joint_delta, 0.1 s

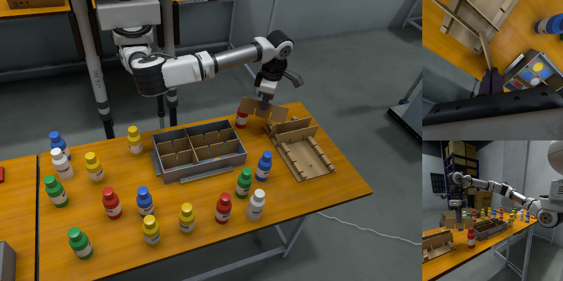R joints 7 111 -81 97 -68 95 42, 592 354 152, 0 1 -100, 78 -63 0, 2. Torso joints 594. Base. Camera 1255 -124 824, -62 28 -73, 34 94 6

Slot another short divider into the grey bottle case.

R550510505534516492579498 B500500500
